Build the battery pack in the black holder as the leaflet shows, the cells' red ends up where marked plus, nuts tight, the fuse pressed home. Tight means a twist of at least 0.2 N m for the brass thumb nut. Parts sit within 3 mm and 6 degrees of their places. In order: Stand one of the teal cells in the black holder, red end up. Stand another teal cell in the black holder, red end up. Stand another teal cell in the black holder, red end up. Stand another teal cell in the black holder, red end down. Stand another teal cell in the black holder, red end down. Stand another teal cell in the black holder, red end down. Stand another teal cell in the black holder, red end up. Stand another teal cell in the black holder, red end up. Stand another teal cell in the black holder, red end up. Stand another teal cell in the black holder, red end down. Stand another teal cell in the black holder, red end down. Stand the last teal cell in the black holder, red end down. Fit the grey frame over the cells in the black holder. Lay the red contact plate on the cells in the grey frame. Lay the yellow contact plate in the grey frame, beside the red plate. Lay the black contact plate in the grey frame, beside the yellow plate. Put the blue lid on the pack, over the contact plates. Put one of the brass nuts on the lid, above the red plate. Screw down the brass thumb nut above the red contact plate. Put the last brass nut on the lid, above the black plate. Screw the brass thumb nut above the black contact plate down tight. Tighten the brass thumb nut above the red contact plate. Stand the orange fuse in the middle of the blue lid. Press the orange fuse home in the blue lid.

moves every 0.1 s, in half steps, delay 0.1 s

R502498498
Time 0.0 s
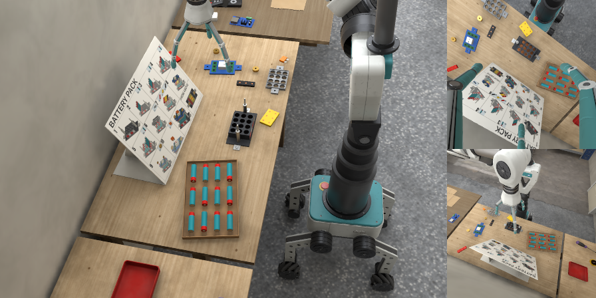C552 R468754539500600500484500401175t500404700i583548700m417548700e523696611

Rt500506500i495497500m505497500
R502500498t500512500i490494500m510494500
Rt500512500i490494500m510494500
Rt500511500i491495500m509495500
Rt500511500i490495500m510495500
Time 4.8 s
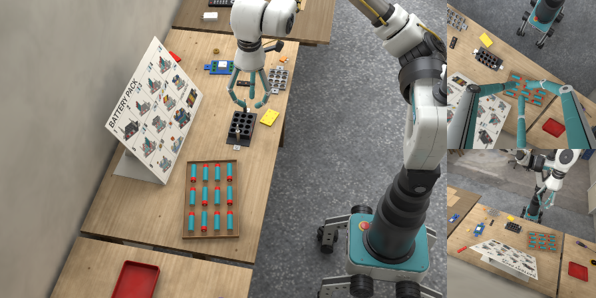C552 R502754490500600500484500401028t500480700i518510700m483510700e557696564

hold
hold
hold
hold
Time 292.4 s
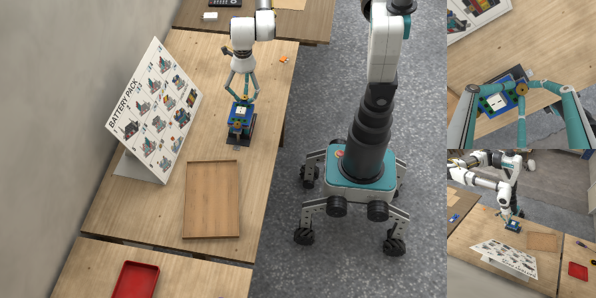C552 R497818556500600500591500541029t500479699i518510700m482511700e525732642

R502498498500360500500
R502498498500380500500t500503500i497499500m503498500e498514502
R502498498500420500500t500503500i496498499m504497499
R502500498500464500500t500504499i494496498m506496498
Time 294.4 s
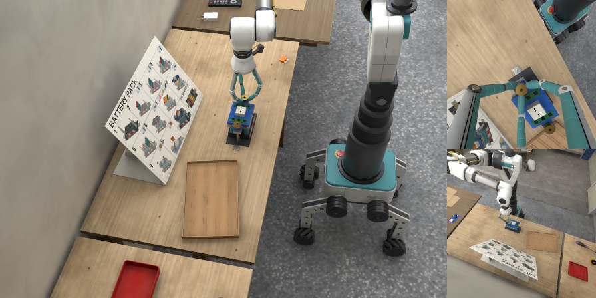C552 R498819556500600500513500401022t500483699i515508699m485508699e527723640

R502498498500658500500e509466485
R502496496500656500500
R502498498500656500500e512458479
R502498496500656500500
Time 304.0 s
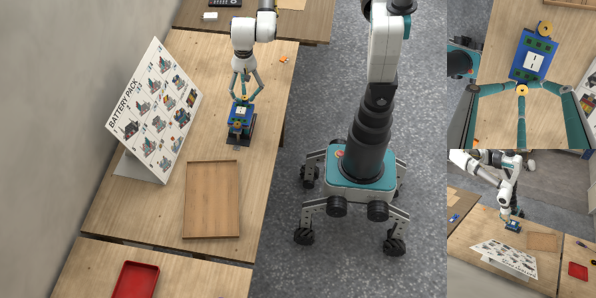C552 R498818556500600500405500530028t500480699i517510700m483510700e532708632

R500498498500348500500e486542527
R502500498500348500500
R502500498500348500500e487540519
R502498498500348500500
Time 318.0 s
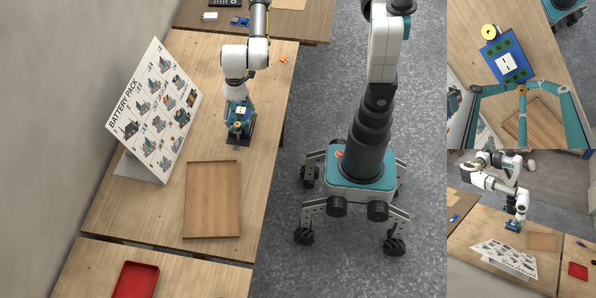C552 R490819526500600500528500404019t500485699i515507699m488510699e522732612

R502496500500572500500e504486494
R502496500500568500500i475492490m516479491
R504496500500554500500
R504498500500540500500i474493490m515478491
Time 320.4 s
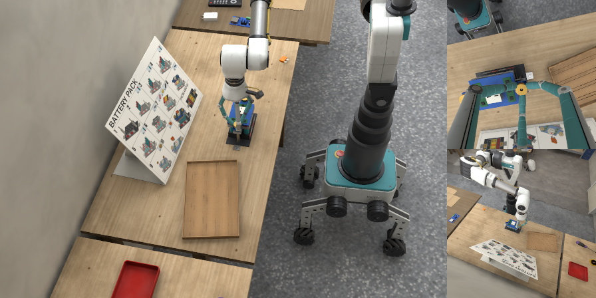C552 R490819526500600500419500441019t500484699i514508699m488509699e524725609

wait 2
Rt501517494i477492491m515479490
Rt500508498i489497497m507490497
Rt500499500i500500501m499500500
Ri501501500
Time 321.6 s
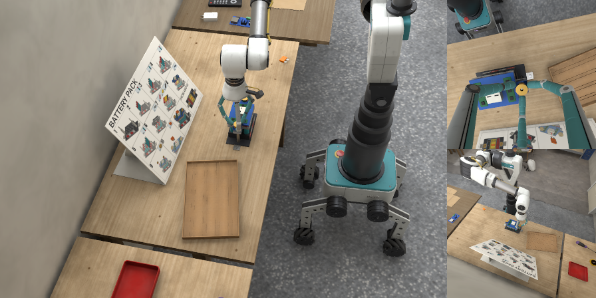C552 R491819526500600500419500441029t500479699i518511699m483512699e524725609

hold
R502480500
R504454502500498500500t500499500i501501500m499500500
R514444529496476496500t500496500i504502500m496502500
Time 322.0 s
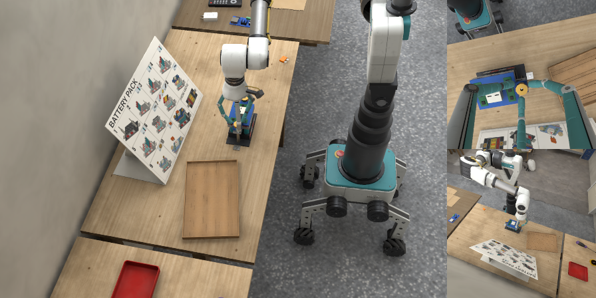C552 R491818526500600500419500441034t500477699i520512699m480512699e524725609

R531456570489444491500t500496500e497496598
R544476607483416485500e497516649
R554490630477400484500e505534670
R557496638473394484500e513552673
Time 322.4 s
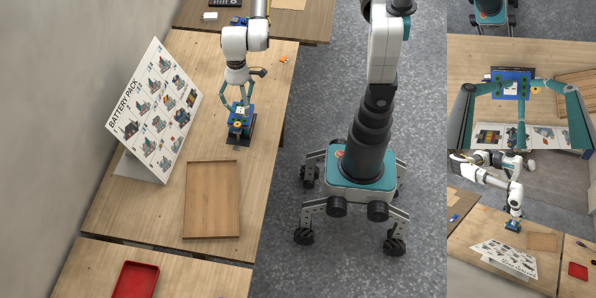C552 R495811537506600494441499419042t500473699i524514699m476514699e524723622

R561498638469392486500e525560671
R561502638465392491500e537570666
R558500636461392493500e548572657
R558500636460392495500e559570648
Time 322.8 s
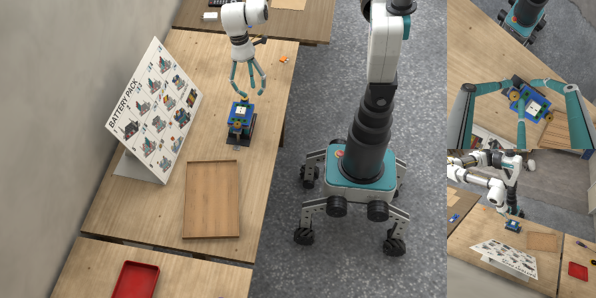C552 R506811559519597484497484401042t500473699i524514699m476514699e528731651

R558500634456394497500
R558502636452396502500
R558502636448398504500
R560502636444400506500e597566615
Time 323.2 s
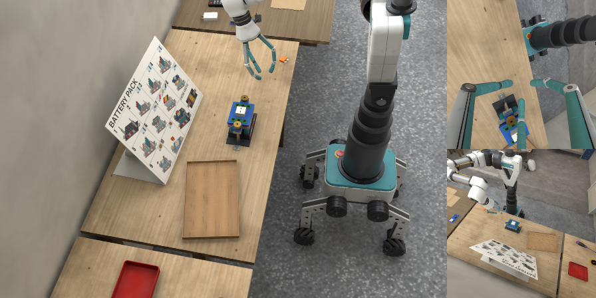C552 R516811581532591474551461423042t500473699i524514699m476514699e539743675

R560502634442402508500e600558603
R560502634439404511500e603552592
R558502634435406513500e602550578
R558508634431410515500e604546570
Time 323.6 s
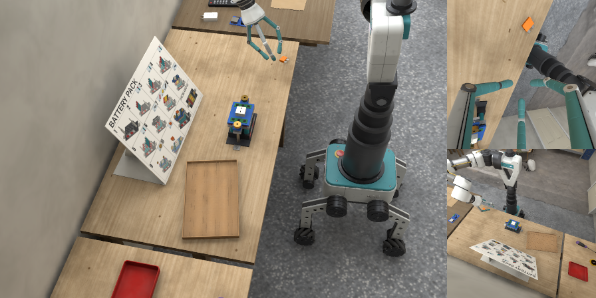C552 R526811603544583466582447476042t500473699i524514699m476514699e555753693

R558518632431414517500
R551546614437426517500
R539580587451444514500
R526596556467464509500
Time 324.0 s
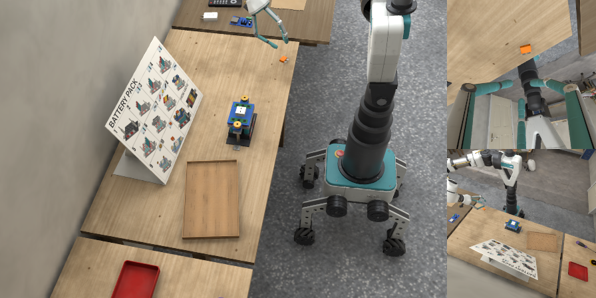C552 R535815623554573459584457533042t500473699i524514699m476514699e571761703

R516594527482480505500
R509568511e508524499
R504538502
R502514498
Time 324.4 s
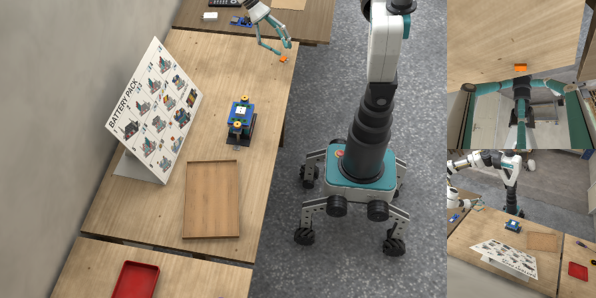C552 R538829629557570457580464548042t500473699i524514699m476514699e576768705

hold
hold
R502502498
R500518496
R500536494500498500500
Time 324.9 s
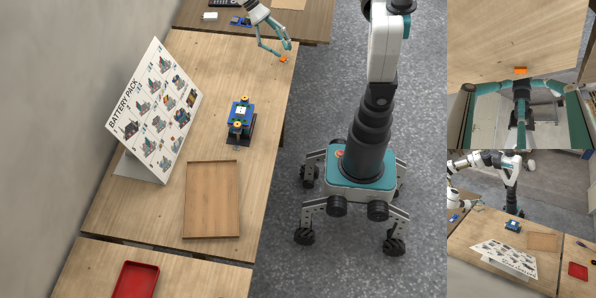C552 R538830629557570457580464548042t500473699i524514699m476514699e576768705

R500546494
R500544496
R502530496
R502514496502500502500
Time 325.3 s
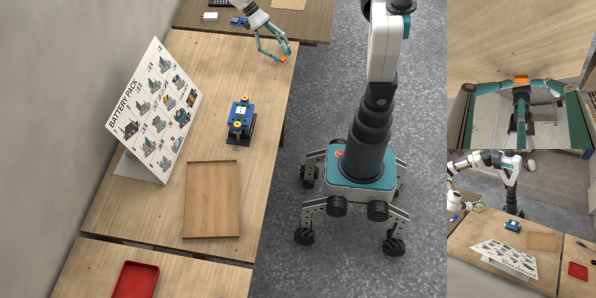C552 R538837628557570458580464549042t500473699i524514699m476514699e575771704

hold
R502502498t500502500i498499500m502499500
Rt500504500i496498500m504498500
Ri496497500m504498500
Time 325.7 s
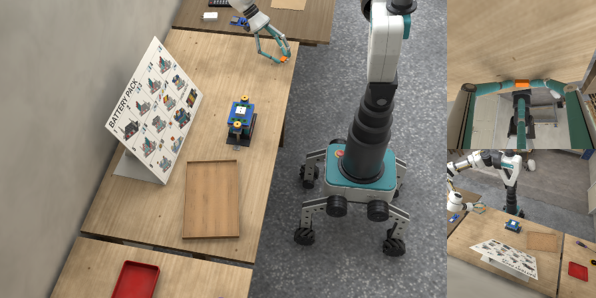C552 R537839628557571458580464548041t500474699i523514699m476514699e575772703

Rt500503501i496497500m504498500
Rt500498501i501500500m504498500
Ri501500500m504498500
Rm504498500
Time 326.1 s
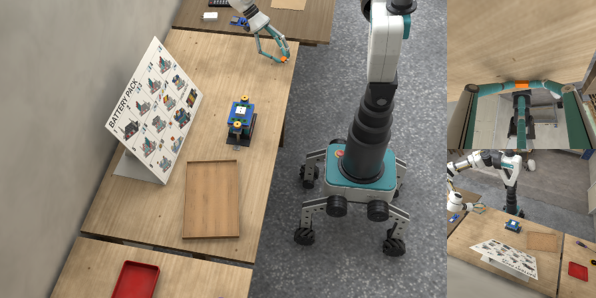C552 R537839628557571458580464548032t500478699i520512700m482511699e575772703

Rm504498500
Rm504497500
Rm504497500
Rm504498500
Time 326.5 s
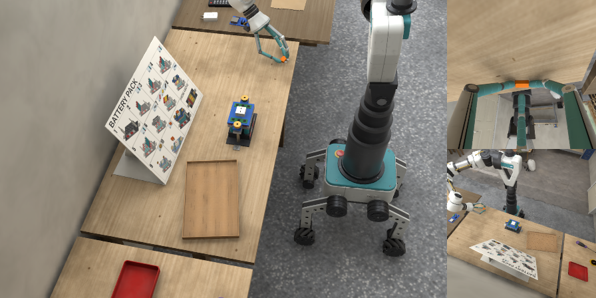C552 R537839628557571458580464548029t500478699i521513700m487508699e575772703

Rm504498500
Rm504498500
Rm504498500
Rm504498500
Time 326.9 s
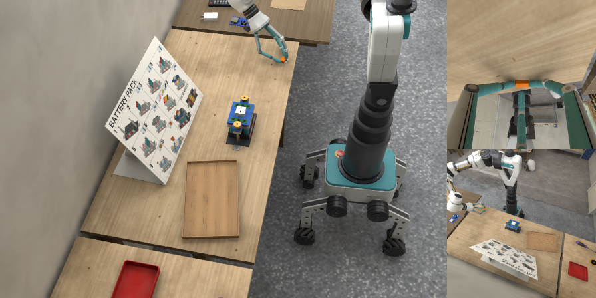C552 R537839628557571458580464548025t500478699i521513700m492505699e575772703

Rm504498500
Rt500501500i499499500m500499500
Rt500504499i494496498m504497498
Rt500509497i489493496m509495495
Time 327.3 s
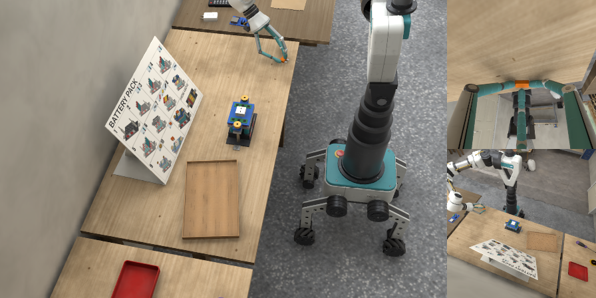C552 R537839628557571458580464548022t500478699i521513700m496503699e575772703

Ri489492496m510495495
Rt500504499i496494498m502499499
Rt500503500i497493499m498501502
Rt500504499i495492498m499501501
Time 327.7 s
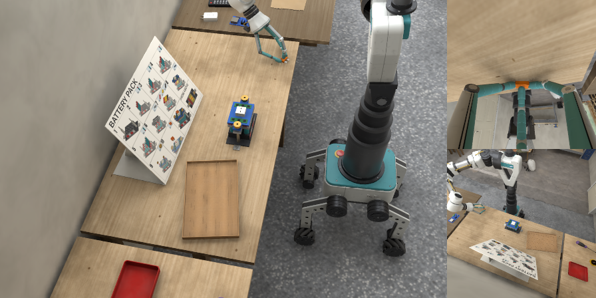C552 R538839628557571458580464548017t500480698i518513699m502499696e575772703

Rt500504499i497494499
Rt500503500m499500500
hold
hold
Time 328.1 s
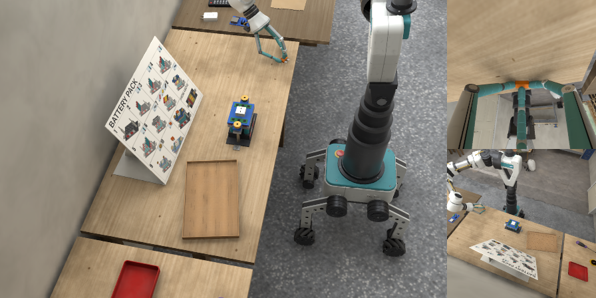C552 R538839628557571458580464548017t500479699i519512699m501500697e575772703

R502474496t500503499
R499448488500498504500
R489420467503498516500e494466504
R481404441508496527500e482454499
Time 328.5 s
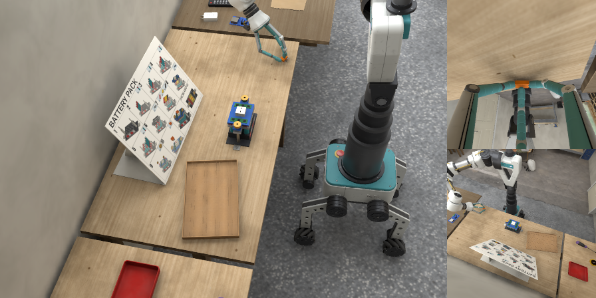C552 R537836628557571458580465548017t500479699i519512699m500500697e575771704

R474394420511494537500
R471392406513494543500
R466398394514492549500
R465410386516492553500t500504499m501500500
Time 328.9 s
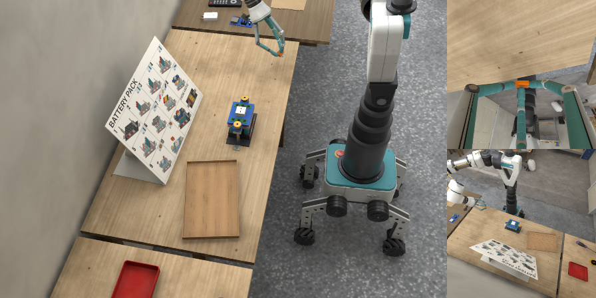C552 R532821617544582464584477549017t500479699i519512699m500500697e570764703

R460428375519490559500t500505498i494493498m502499499e416458446
R460448367521490561500t500506498i493492497m503498498e405458431
R457466361523488562500t500507498i491492497m504498498
R457482359525488564500t500508498i490491496m504498498
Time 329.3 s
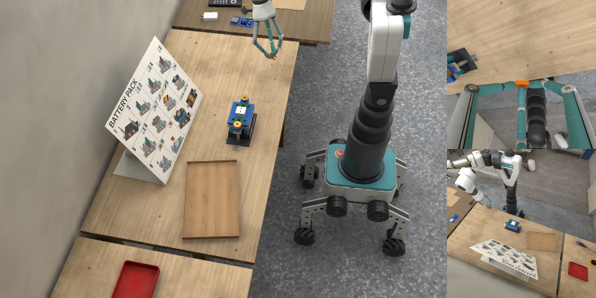C552 R524810599517595476585498553018t500479698i519512699m502499696e557757694

R455490357527486564500t500509497i489490496m505498498
R457496357527486564500m504498498
R457498355529488564500t500509498i489489496
R457500355531488564500e408456314
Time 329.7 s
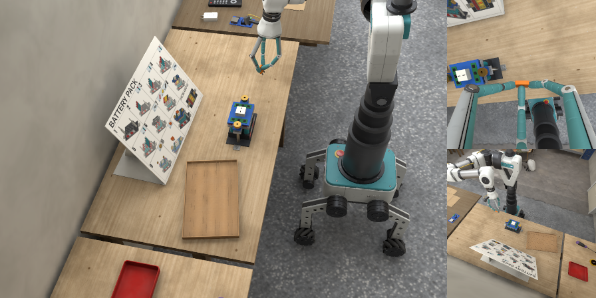C552 R514808578484598491578518560018t500480698i518512699m504498695e537751673

R455502355533488564500e426422297
R457502357533488562500e450402291
R458504369532490558500e474398295
R463508384530490552500e497408306
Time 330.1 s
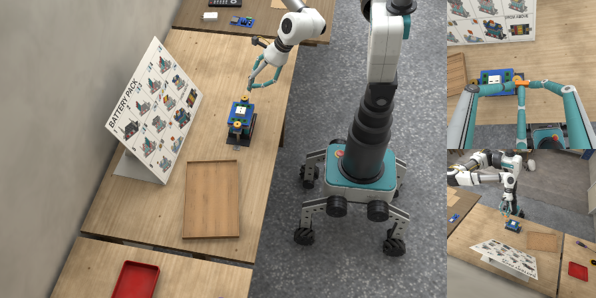C552 R504808555451587506565531570018t500480699i518512699m504498695e523741640

R474518418521494539500e509430355
R484526451512496523500i490488496m503498499e509464409
R492524479t500506499i495491498m499500501e505490456
hold
